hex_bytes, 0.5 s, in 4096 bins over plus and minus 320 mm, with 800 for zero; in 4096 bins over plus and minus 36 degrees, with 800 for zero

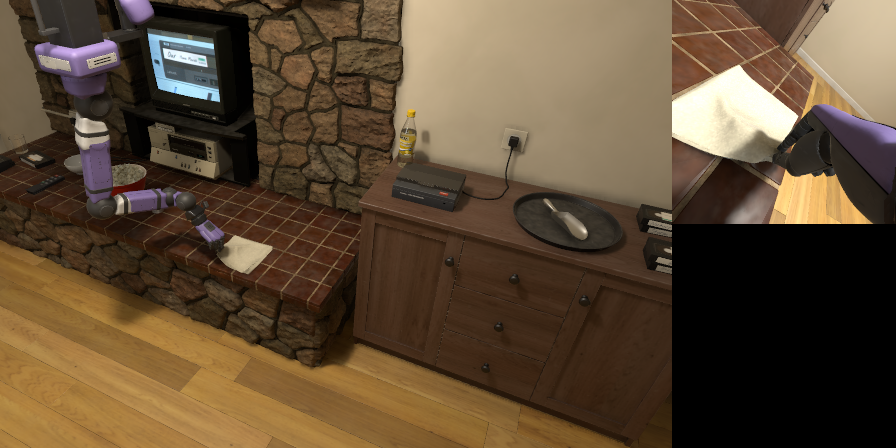R -452 1183 1530, -2 100 1, 90 2 -43, 0, tips 16 42 124, 17 56 121, 6 37 82, -8 29 69, -16 30 59. Base. Camera 1241, 2 56 83, 100 -3 0

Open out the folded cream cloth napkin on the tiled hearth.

7D27F58E4800800800FEA8008008008008008008068027E88018007EF7FD8067F8800800800
